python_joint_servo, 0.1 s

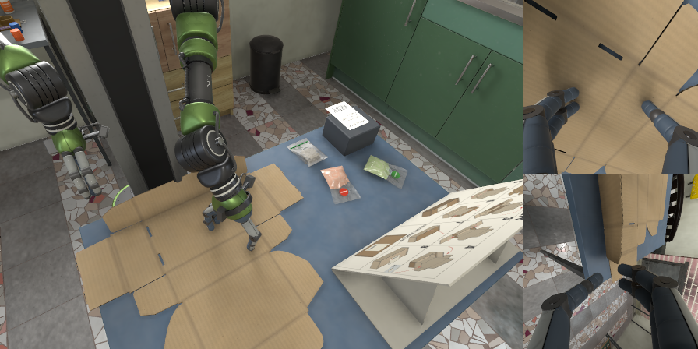R joints -20 -36 110 -3 -68 21, 311 -180 87, 72 -1 -69, 69 0 72, 20, tips 0 -19 146, 12 18 147, -12 18 147. L joints -25 13 57 -38 -47 -107, 536 54 18, 2 -7 -100, 91 43 -1, 88, tips 0 53 145, 12 -52 145, -12 -52 146. Torso joints 788. Base. Camera 852 -83 640, -53 36 -77, 53 85 3
right.servo_j([-0.349, -0.628, 1.915, -0.047, -1.191, 0.373])
right.gripper.move(0.020)
right.move_thumb(0.000, -0.019, 0.146)
right.move_index(0.012, 0.018, 0.147)
right.move_middle(-0.012, 0.018, 0.147)
left.servo_j([-0.436, 0.222, 1.003, -0.671, -0.818, -1.873])
left.gripper.move(0.088)
left.move_thumb(0.000, 0.053, 0.145)
left.move_index(0.012, -0.052, 0.145)
left.move_middle(-0.012, -0.052, 0.146)
torso.move(0.788)
base.move(0.000, 0.000, 0.000)

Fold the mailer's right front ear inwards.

right.servo_j([-0.269, -0.544, 1.747, -0.030, -1.108, 0.273])
right.gripper.move(0.022)
right.move_thumb(0.000, -0.020, 0.146)
right.move_index(0.012, 0.019, 0.147)
right.move_middle(-0.012, 0.020, 0.147)
left.servo_j([-0.436, 0.216, 0.968, -0.710, -0.781, -1.831])
left.move_index(0.012, -0.052, 0.147)
left.move_middle(-0.012, -0.051, 0.147)
torso.move(0.787)
